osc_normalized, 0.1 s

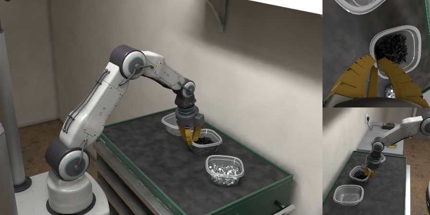R 561 35 48, 23 1 -97, 95 -21 22, 7. Camera -235 -910 754, 51 75 -42, 83 -55 3

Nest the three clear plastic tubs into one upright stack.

[0.001, 0.000, 0.008, 0.000, 0.000, 0.000, 0.95]
